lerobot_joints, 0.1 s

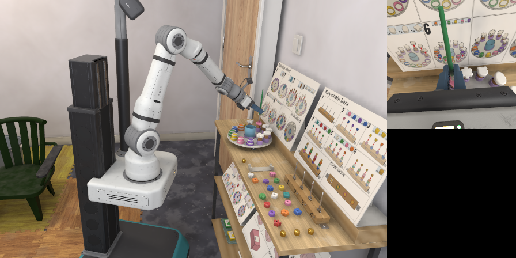R joints -48 13 118 -100 25 119, 547 396 139, 78 25 -57, 30 -95 0, 8. Torso joints 290. Base. Camera 473 -1038 655, -16 90 -41, 98 18 2
{"j1.pos": -48.0, "j2.pos": 13.3, "j3.pos": 118.1, "j4.pos": -99.6, "j5.pos": 25.0, "j6.pos": 118.9, "grip.pos": 7, "t1.pos": 290.2, "forward.pos": 0.0, "left.pos": 0.0, "turn_left.pos": 0.0}

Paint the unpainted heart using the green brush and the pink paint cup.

{"j1.pos": -48.3, "j2.pos": 12.5, "j3.pos": 119.1, "j4.pos": -99.6, "j5.pos": 25.4, "j6.pos": 119.1, "grip.pos": 0, "t1.pos": 290.2, "forward.pos": 0.1, "left.pos": 0.0, "turn_left.pos": 0.0}
